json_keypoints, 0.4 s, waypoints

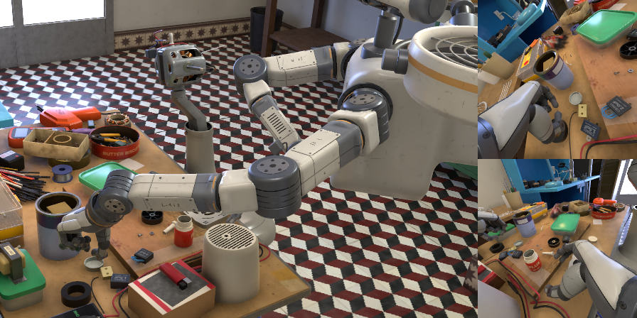R 331 144 68, 34 62 -71, 90 -44 4, 59, tips 15 10 124, 24 83 125, 6 83 125, -10 40 66, -21 39 59. L 536 358 66, -1 -1 -100, -88 47 1, 2, tips 18 -35 106, 18 -60 108, 6 -44 74, -10 -40 66, -22 -39 60. Camera 151 1304 826, 11 -88 -47, -98 -17 9
{"right": {"points": [289.9, 69.6, 153.3, 295.3, 161.2, 66.5, 365.8, 126.5, 69.8], "thumb": [15.1, 9.8, 124.1], "index": [23.7, 83.4, 125.4], "middle": [5.9, 83.5, 125.1], "ring": [-10.2, 40.0, 66.0], "little": [-21.3, 39.5, 59.1]}, "left": {"points": [537.8, 359.7, 186.1, 526.6, 363.3, 66.2, 545.9, 353.0, 66.1], "thumb": [17.8, -34.6, 106.3], "index": [18.3, -59.5, 108.0], "middle": [6.3, -43.5, 74.1], "ring": [-9.8, -40.1, 65.9], "little": [-21.5, -39.1, 59.7]}}

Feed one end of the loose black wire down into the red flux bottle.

{"right": {"points": [289.9, 69.6, 153.2, 295.4, 161.1, 66.5, 365.7, 126.4, 69.8], "thumb": [15.2, 9.9, 124.2], "index": [23.8, 83.2, 125.4], "middle": [5.9, 83.3, 125.0], "ring": [-10.2, 39.9, 66.0], "little": [-21.1, 39.8, 58.6]}, "left": {"points": [540.4, 363.1, 113.3, 529.1, 366.8, -6.6, 548.3, 356.5, -6.8], "thumb": [17.6, -33.9, 105.9], "index": [18.2, -59.8, 108.1], "middle": [6.3, -43.8, 74.3], "ring": [-9.5, -40.1, 65.9], "little": [-20.8, -39.1, 59.7]}}
